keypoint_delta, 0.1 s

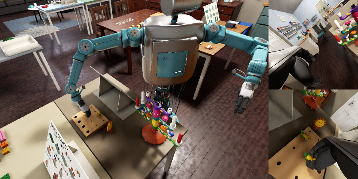R -373 827 673, -13 98 13, 69 18 -71, 22, tips 15 29 125, 21 67 125, 4 65 125. L 512 596 502, -14 96 -23, 49 27 83, 59, tips 15 -10 124, 22 -84 125, 4 -84 125. Base. Camera 1628, -2 67 74, 100 3 0

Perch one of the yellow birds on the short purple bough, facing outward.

R500510501506501494494498507t500505500i500494500m500495500 L500500500502501503498499496t500499500i500501500m500500500 B500500500
